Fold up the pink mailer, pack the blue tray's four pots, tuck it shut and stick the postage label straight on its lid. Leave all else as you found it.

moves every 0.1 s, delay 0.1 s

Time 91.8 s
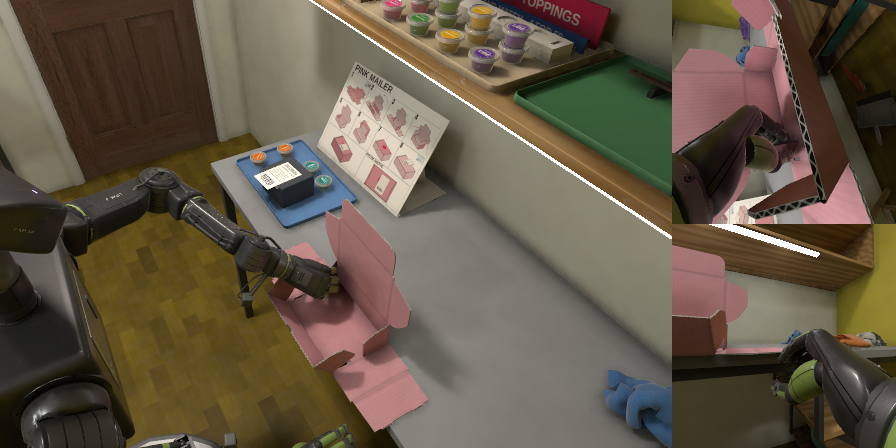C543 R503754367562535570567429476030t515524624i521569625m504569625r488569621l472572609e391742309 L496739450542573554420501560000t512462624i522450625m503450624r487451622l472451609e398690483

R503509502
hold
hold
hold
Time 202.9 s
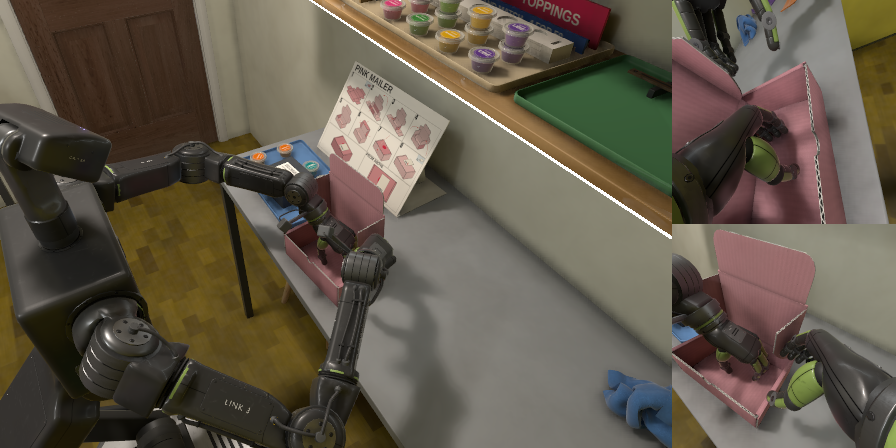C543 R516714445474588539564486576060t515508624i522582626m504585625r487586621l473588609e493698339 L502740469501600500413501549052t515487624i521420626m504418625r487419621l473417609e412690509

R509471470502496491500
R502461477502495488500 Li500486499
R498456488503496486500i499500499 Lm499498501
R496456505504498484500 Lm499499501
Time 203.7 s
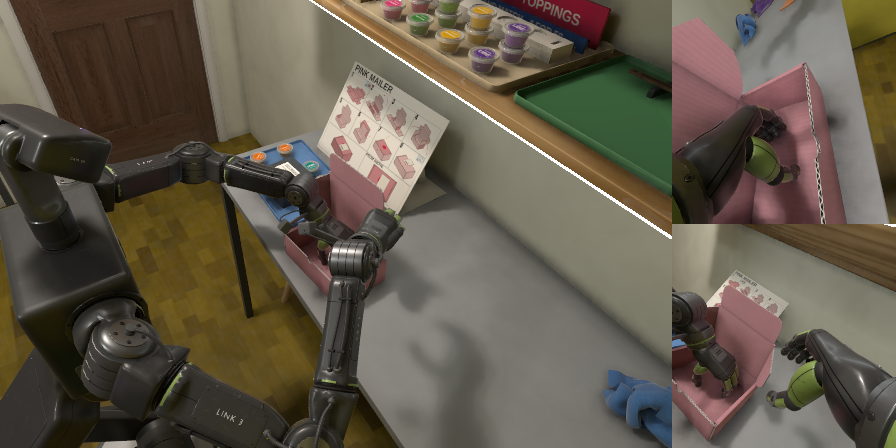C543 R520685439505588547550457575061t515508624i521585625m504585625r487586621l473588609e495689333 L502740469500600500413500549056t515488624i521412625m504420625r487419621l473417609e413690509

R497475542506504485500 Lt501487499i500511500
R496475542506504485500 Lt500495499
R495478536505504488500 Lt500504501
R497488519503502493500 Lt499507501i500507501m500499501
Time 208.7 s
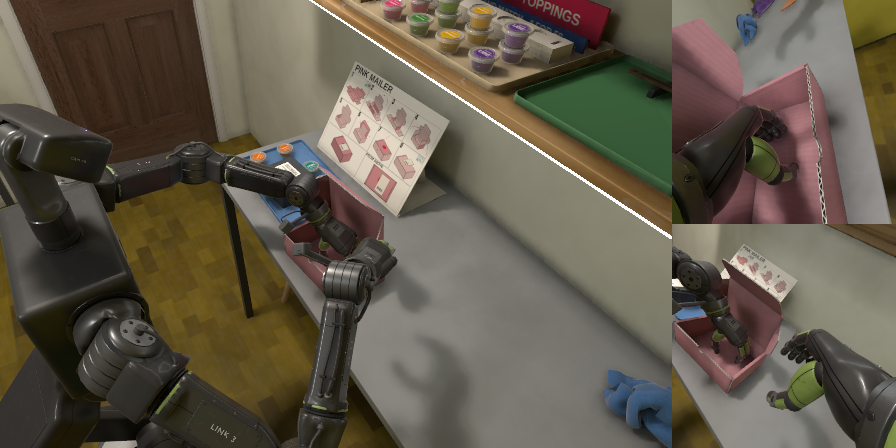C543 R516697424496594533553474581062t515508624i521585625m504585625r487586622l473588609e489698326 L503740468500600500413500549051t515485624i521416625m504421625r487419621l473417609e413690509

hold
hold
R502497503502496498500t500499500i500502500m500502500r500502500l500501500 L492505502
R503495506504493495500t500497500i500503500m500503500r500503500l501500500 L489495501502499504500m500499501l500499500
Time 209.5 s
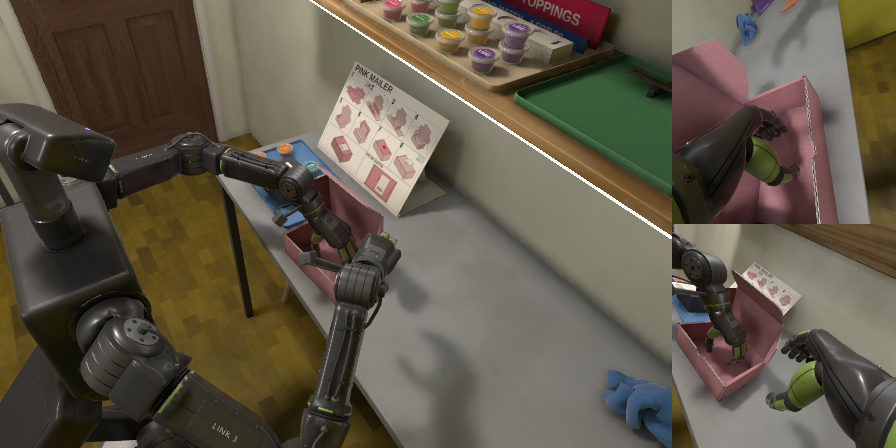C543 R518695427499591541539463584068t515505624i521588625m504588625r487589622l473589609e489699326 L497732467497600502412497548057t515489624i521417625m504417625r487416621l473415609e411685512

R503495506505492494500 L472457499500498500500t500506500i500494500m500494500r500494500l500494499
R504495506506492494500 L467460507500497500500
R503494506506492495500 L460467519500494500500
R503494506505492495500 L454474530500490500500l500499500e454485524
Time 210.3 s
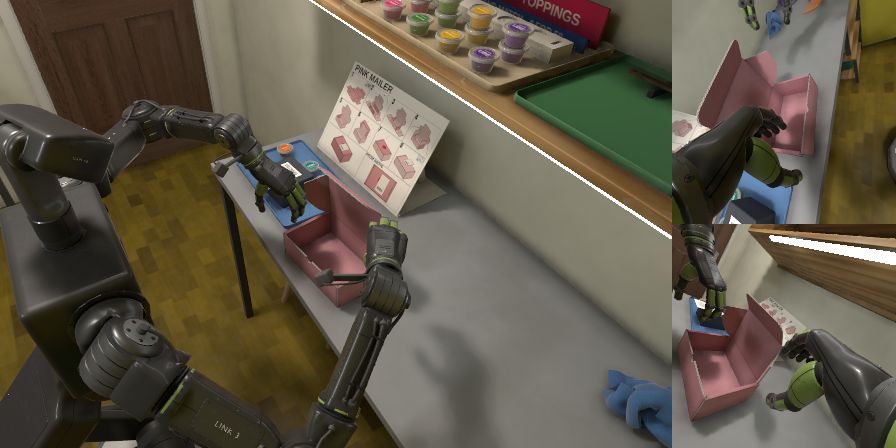C543 R522690433501583556507444583068t515505624i521588625m504588625r487589622l473589609e489704332 L462704485498600501404498527070t515495624i521411625m504411625r487410621l473408608e376671528

R504495505505492495500 L467496551500486500500
R504494505506492495500 L475503556500484500500e456497500
R504495506506492495500 L483508558500484500500e465498498
R504496506505492495500 L488511558500484500500e475502497
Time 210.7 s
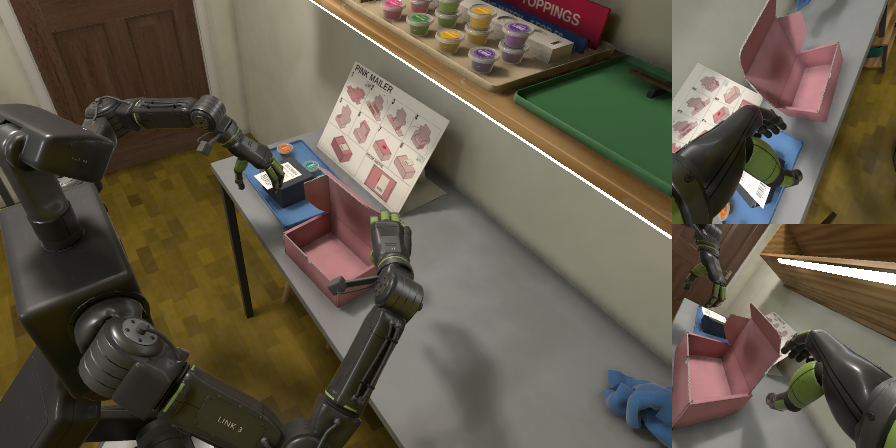C543 R524688435500578562495438578068t515505624i521588625m504588625r487589622l473589609e490705336 L451704506499600501400499507070t515496624i521411625m504411625r487410621l473408608e359671529

R504496505505492494500 L490514558500484500500e481503497
R504495504505492494500 L490514558500485500500e486500498
R504495504505492495500 L490514558501484500500
R504495505505492495500 L490512558501484499500
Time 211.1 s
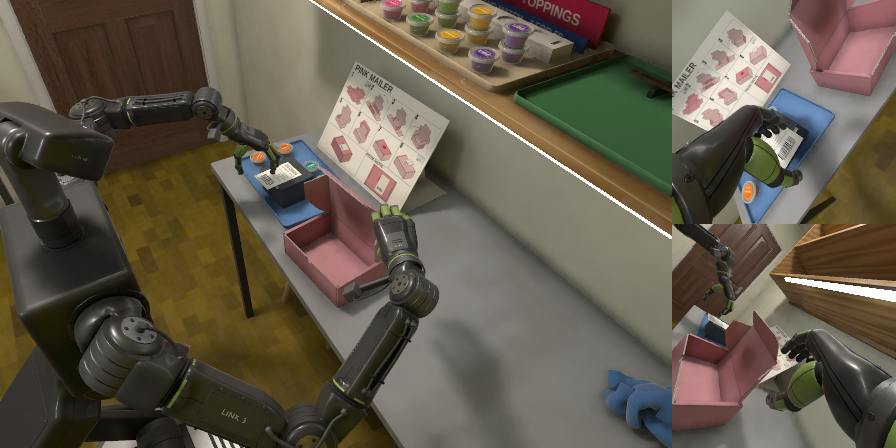C543 R526686438498573568479433571068t515505624i521588625m504588625r487589622l473589609e490706343 L447711532498600500401498483070t515496624i521411625m504411625r487410621l473408608e350671528

R504494505505492495500 L491512557501485499500
R504495505505492495500 L491513557500485499500
R504495505506492495500 L491514557500484499500
R504495505506492495500 L491513557501484500500
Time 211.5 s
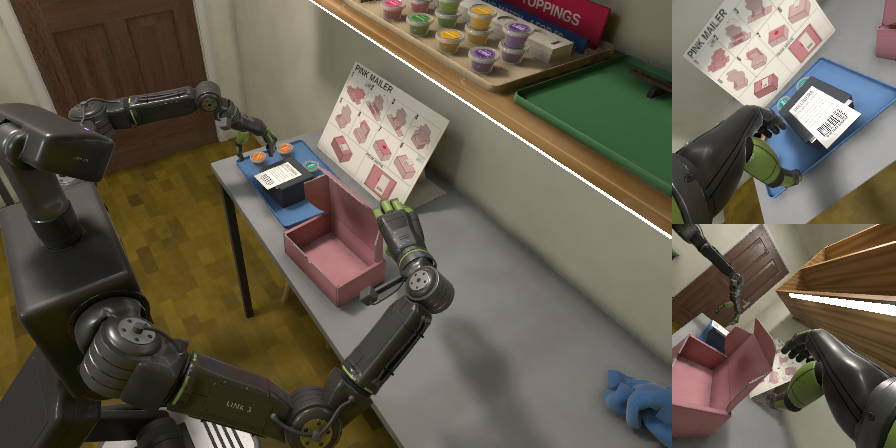C543 R528684441494568574466429562068t515505624i521588625m504588625r487589622l473589609e492705350 L443717558500600499408499461070t515496624i521411625m504411625r487410621l473408608e349673528

R505495505505492494500 L491513557501484500500
R504495504504492495500 L492512553501486499500
R502497502503495497500 L495507531501491499500
L499501508
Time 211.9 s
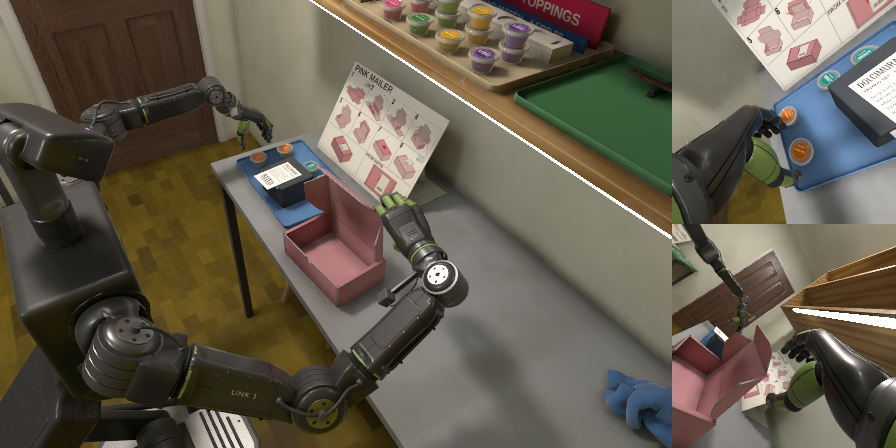C543 R529682444490562577454428552068t515505624i521588625m504588625r487589622l473589609e494702358 L439723583500600499419499441070t515496624i521411625m504411625r487410621l473408608e355675528

R499499498
hold
hold
hold
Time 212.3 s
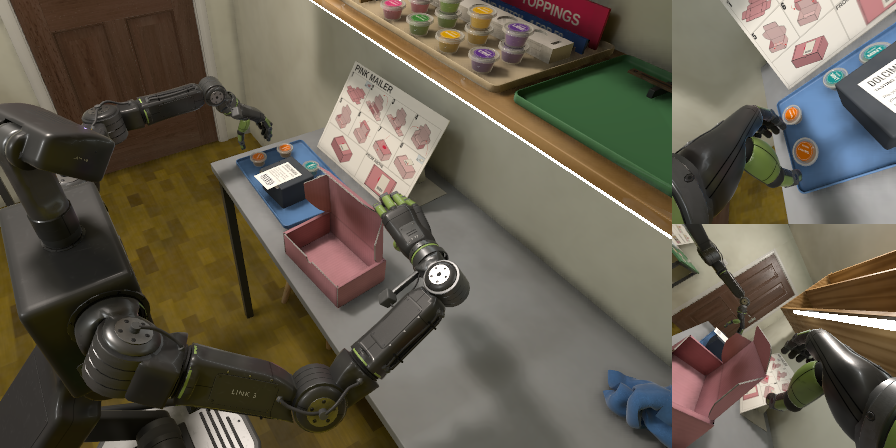C543 R529682444490562578453428551068t515505624i521588625m504588625r487589622l473589609e494702359 L439723583500600500420500440070t515496624i521411625m504411625r487410621l473408608e355675528

R501499498
R501499497 L500498498
L500498497
hold
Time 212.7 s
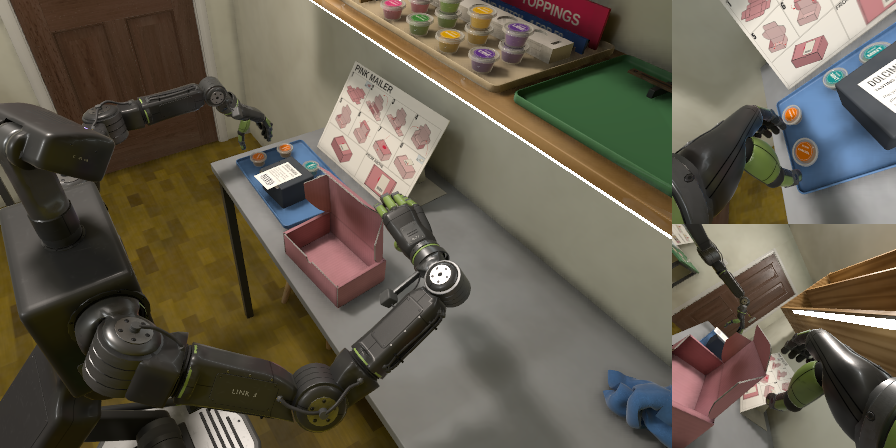C543 R530682444490562578453428551068t515505624i521588625m504588625r487589622l473589609e494701358 L439723583500600500420500440070t515496624i521411625m504411625r487410621l473408608e355675528

hold
hold
L502510493
L504522488e500503500
L503524489
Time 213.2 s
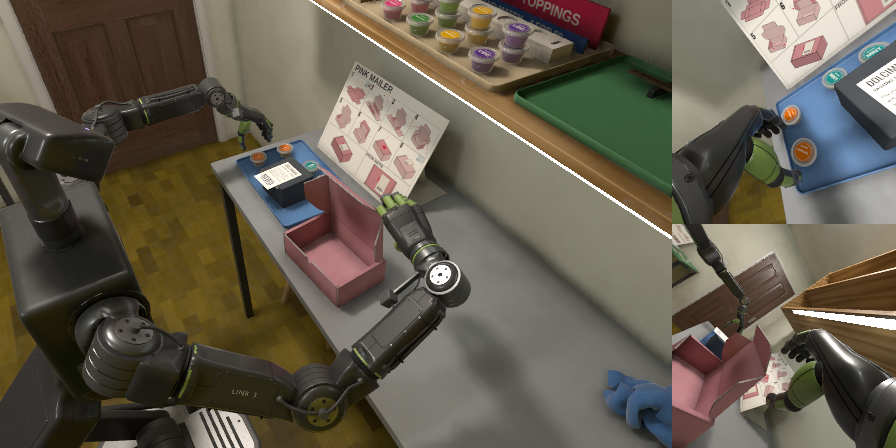C543 R530682444490562578453428551068t515505624i521588625m504588625r487589622l473589609e494701358 L439725582500600500420500440070t515496624i521411625m504411625r487410621l473408608e355676528

L502520494
L501518497
L500516498
L499509498
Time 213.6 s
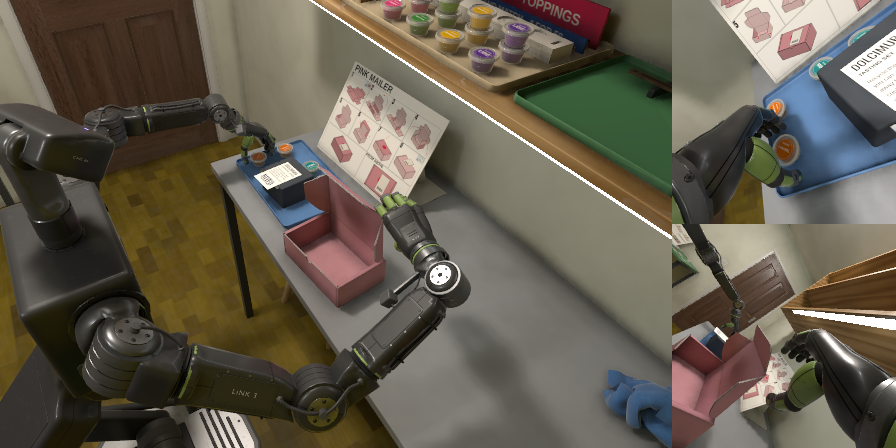C543 R530682444490562578453428551068t515505624i521588625m504588625r487589622l473589609e494702358 L440735579500600500420500440070t515496624i521411625m504411625r487410621l473408608e355678528

hold
L500498499
Lt500492500i500507500m500506500r500506500l500505501
Lt500486500i500513500m500512500r500512500l500512501
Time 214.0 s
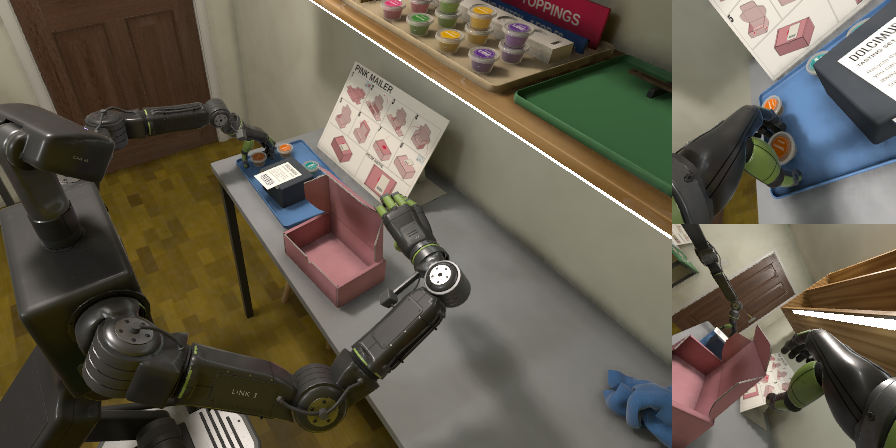C543 R530682444490562578453428551068t515505624i521588625m504588625r487589622l473589609e494702358 L440738579500600500420500441066t515494624i521413625m504412625r487412621l473410609e356679528

Lt500487500i500513500m500512500r500512500l500512500
Lt500489500i500512500m500512500r500512500l500510500
Lt500501500i500501500m501500500r500506500
Lt500496500i500502500m500500499r500505500l500505500
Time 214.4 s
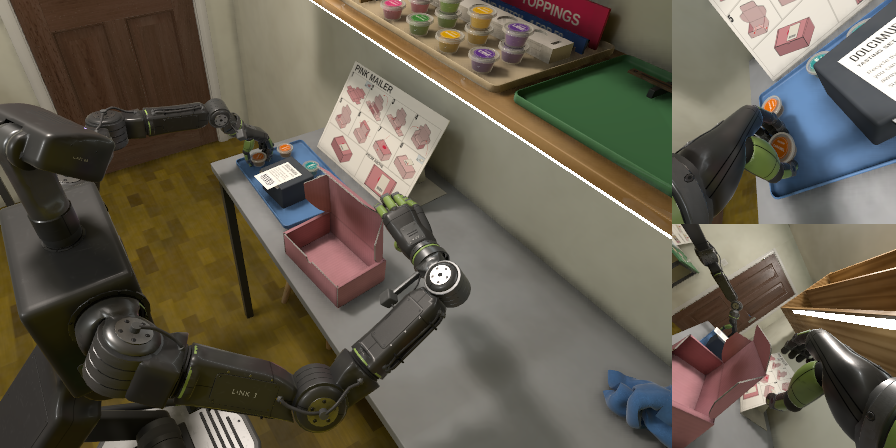C543 R530682444490562578453428551068t515505624i521588625m504588625r487589622l473589609e494702358 L440738579500600500420500441041t515481624i521426625m504425625r487427622l473424609e356679528

Lt501490498i500504499m500501499
Lt501486498i500508499m500505500r500503500l500503500
Lm500505500
Lt500490498i499507499m500506499r501503499l500503500
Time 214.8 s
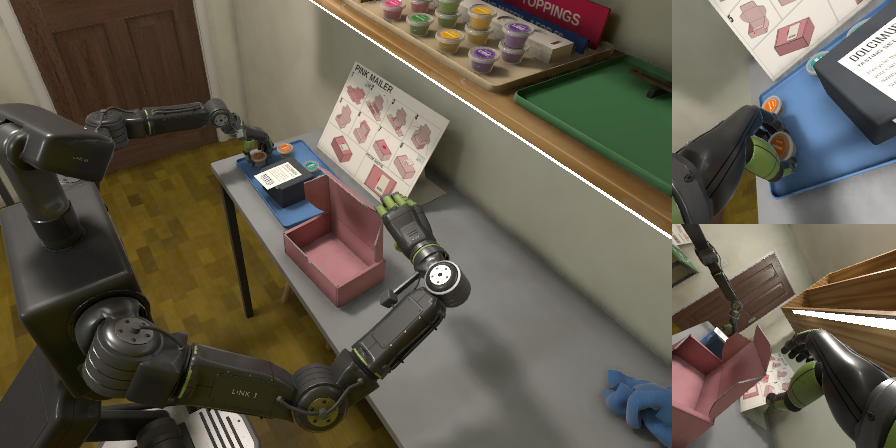C543 R530682444490562578453428551068t515505624i521588625m504588625r487589622l473589609e494702358 L440738579500600500420500441032t516475623i521430625m504425625r487429622l473428609e356679528

Lt500491498i499506499m500507499r501504499l500503500
hold
Lt499491498r500502500l500502500
Lt499490498i500505499r500502500
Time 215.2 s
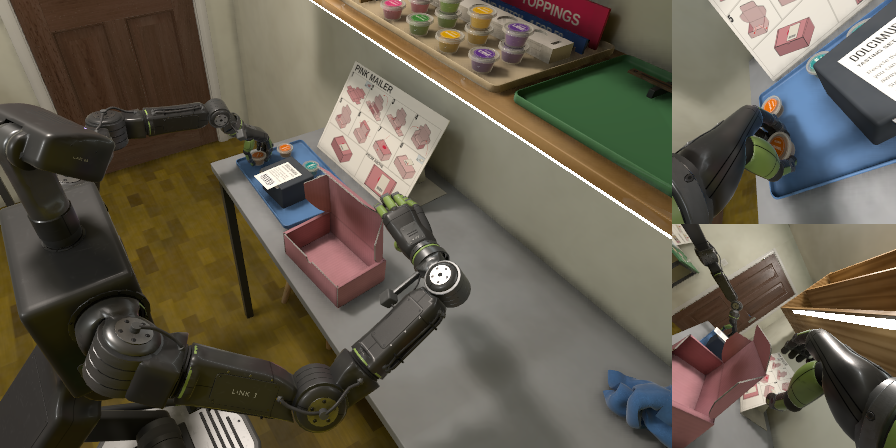C543 R530682444490562578453428551068t515505624i521588625m504588625r487589622l473589609e494702358 L440738579500600500420500441031t516475623i521431625m504427625r487431621l473431609e356679528

hold
hold
L499498499
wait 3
L499479498
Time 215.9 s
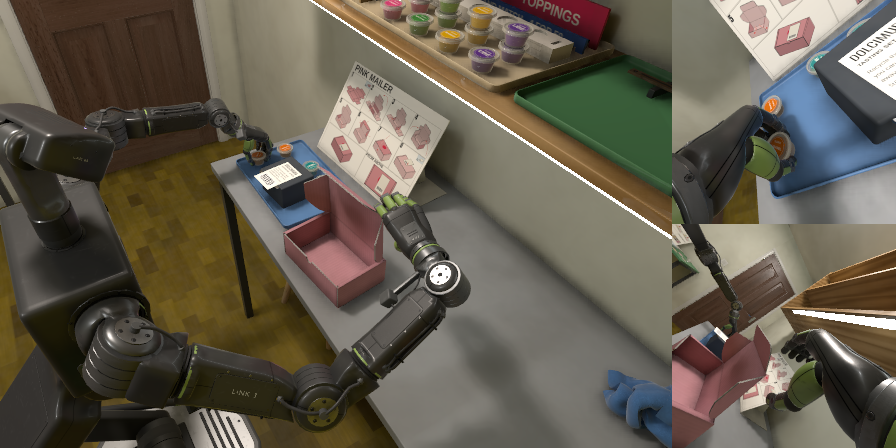C543 R530682444490562578453428551068t515505624i521588625m504588625r487589622l473589609e494702358 L440738579500600500420500441031t516475624i521432625m504427625r487431622l473432609e355679528

L498460496
L493453484
L487457470t499491498i500504499r500503499
L485460459
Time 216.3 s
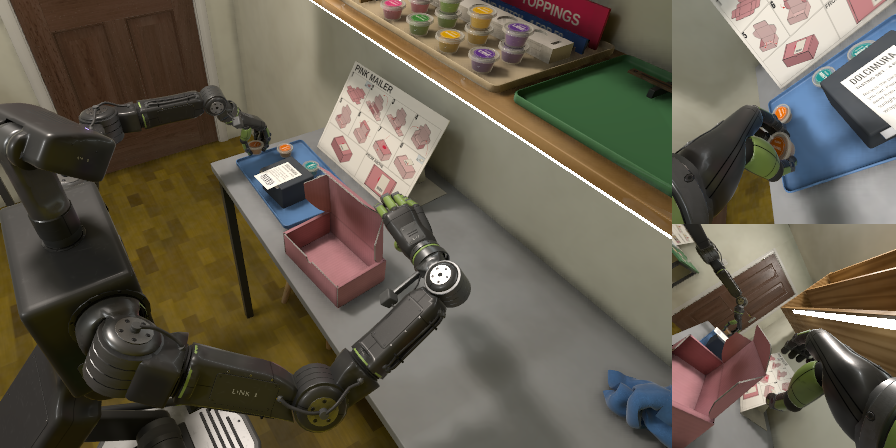C543 R530682444490562578453428551068t515505624i521588625m504588625r487589622l473589609e494702358 L439725576501600500420500441031t516475624i521432625m504427625r487431622l473432609e352675528

L486465452500501501500
L494473446500507501500
L504480442500514500500
L514487441499518500500
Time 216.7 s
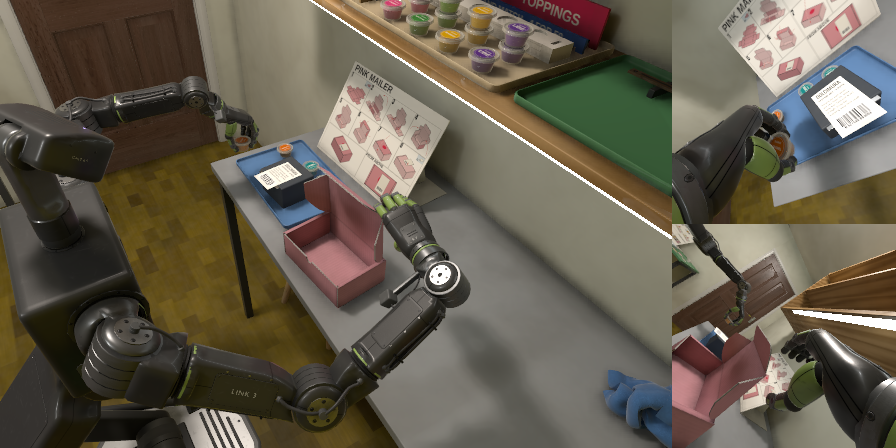C543 R530682444490562578453428551068t515505624i521588625m504588625r487589622l473589609e494702359 L434710556500600501417501444031t516475624i521432625m504428625r487431621l473432609e340671526

L520492441499520501500e511499504
L523495441500521501500t498490498m501506498r501502500e519497506
L523496441500521500500
L522496441499521500500
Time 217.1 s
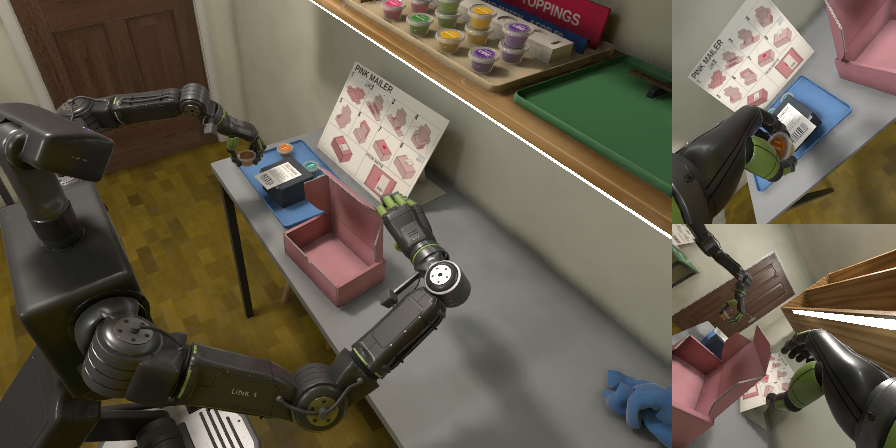C543 R530682444490562578453428551068t515505624i521588625m504588625r487589622l473589609e494701359 L442707531500600501405500470031t515475624i521432625m504428625r487431621l473432609e344670527

L522496441499521500500
L524497442500521500500
L526499443500521500500
L529504447499522500500
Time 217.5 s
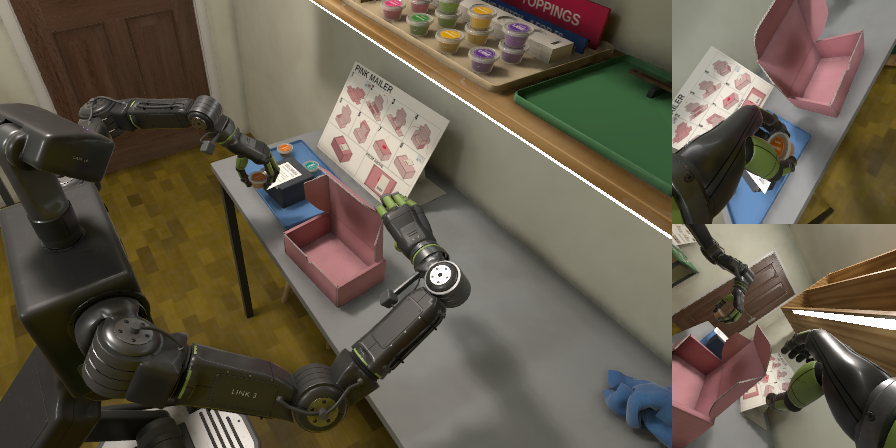C543 R530682444490562578453428551068t515505624i521588625m504588625r487589622l473589609e494701359 L453705505500600501400500502031t515475624i521432625m504428625r488431622l473432609e358671529

L533509450499524500500e551505496
L537514454500525500500
L540516458500526499500
L541521460499526499500
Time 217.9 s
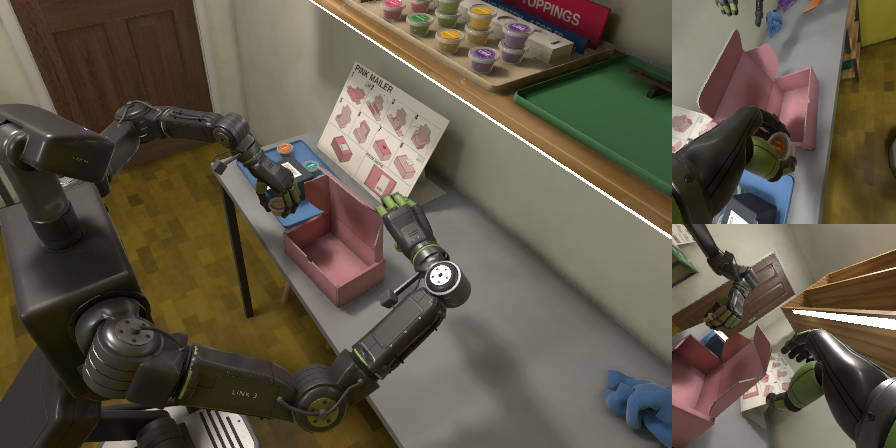C543 R530682444490562578453428551068t515505624i521588625m504588625r487589622l473589609e494702359 L468709484499600501407499537031t515475624i521432625m504428625r488431622l473432609e380674527

R499499499 L539525465499525499500
L527531477500516500500
L514534490500507499500
L505533498
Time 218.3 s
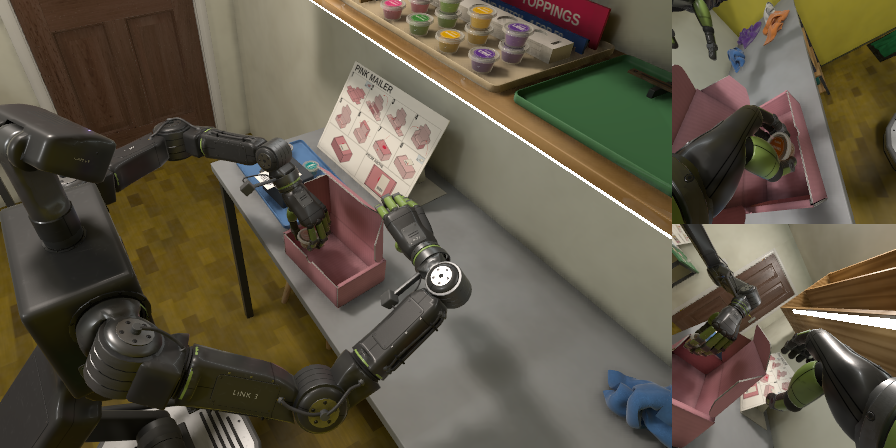C543 R530682443490562578453428551068t515505624i521588625m504588625r487589622l473589609e494702358 L485723469499600500426499567031t515475624i521432625m504428625r488431622l473432609e402683518

L501530501e499513497
L500525502t500490498i500503500m500506498r500503499
L499519501t500493499i500502500m500504499
L499509500t500497500i500501500m500501500r500501500
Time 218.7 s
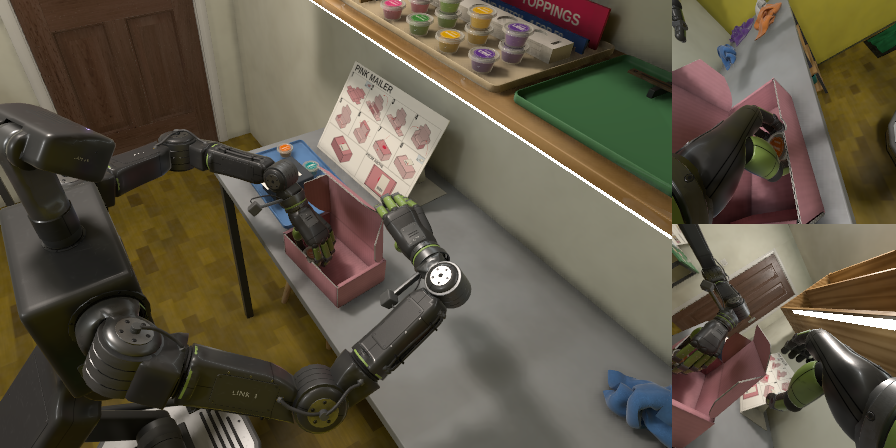C543 R530682443490562578453428551068t515505624i521588625m504588625r487589622l473589609e494701358 L486735469500600500426500567030t515475624i521433625m504428625r488431622l473432609e402687517

L499502500t500501500i500499500m500499500r500498500l500499500
Lt500503500i500497500m500497500r500496500l500496500
Lt500505500i500495500m500495500r500494500l500494500
Lt500514500i500486500m500488500r500487500l500485500
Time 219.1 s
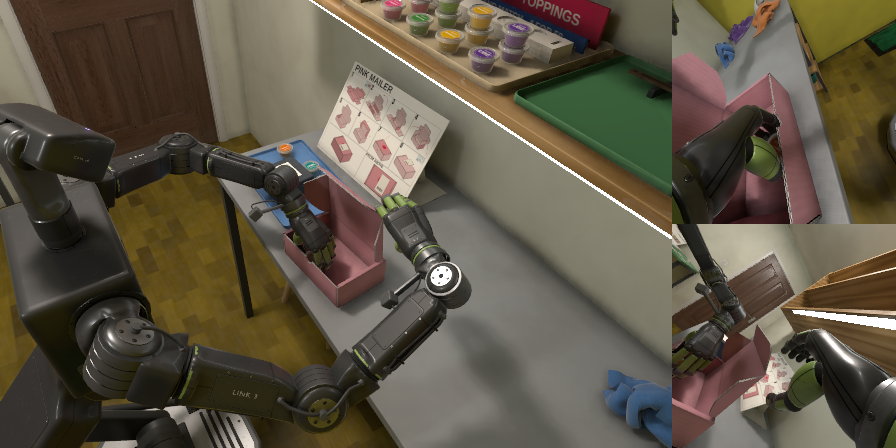C543 R530682443490562578453428551068t515505624i521588625m504588625r487589622l473589609e494701358 L486737469500600500426500567034t515477624i522431625m504426625r487429622l473430609e401689517

Lt500515500i500487500m500491500r500488500
Lt501514500
Ll500496500
hold
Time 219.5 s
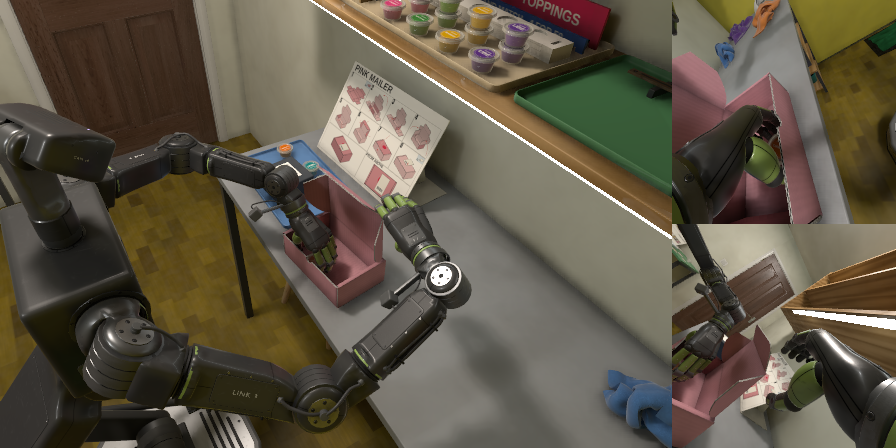C543 R530682443490562578453428551068t515505624i521588625m504588625r487589622l473589609e494701358 L486737469500600500426500567063t515494624i522417625m504416625r487416622l473415609e401689517

Lt501501500
Lt500499500
Lt500497500
Lt500496500
Lt500496500
Lt500497500
hold
L498499500
L498499501
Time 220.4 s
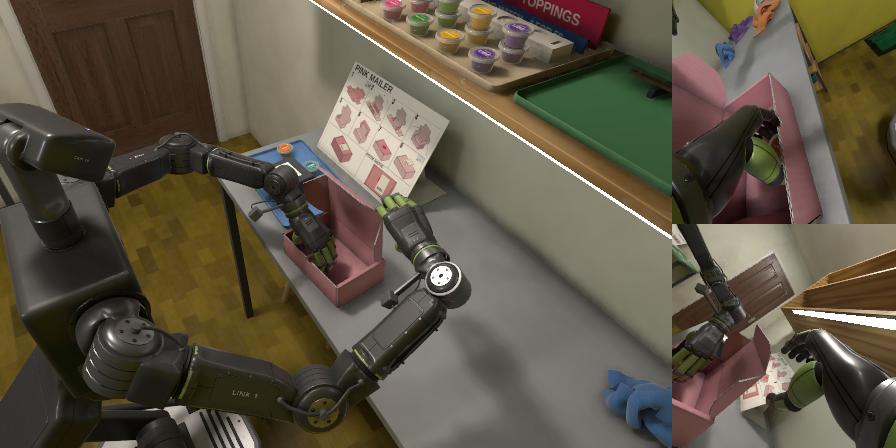C543 R530682443490562578453428551068t515505624i521588625m504588625r487589622l473589609e494701358 L486737469500600500426500567060t515492624i522417625m504416625r487416622l473413610e401689517

hold
Lt500499500
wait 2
L499487500
L498474500t500505500i499494500m500495500r500495500l500495499
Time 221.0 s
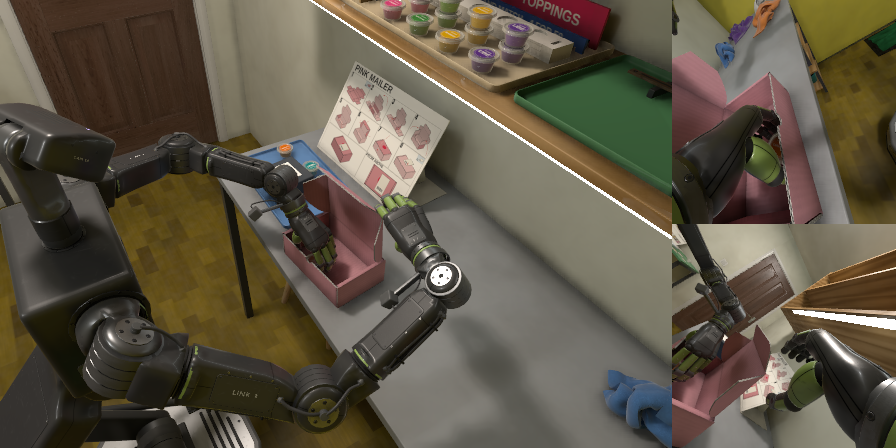C543 R530682443490562578453428551068t515505624i521588625m504588625r487589622l473589609e494701358 L486737469500600500426500567060t515491624i522417625m504416625r487416622l473413610e401689517

L495462501
L491455503500498500500r500496500l500497499
L482453513500495500500e486474512
L473454523500493500500e474474516
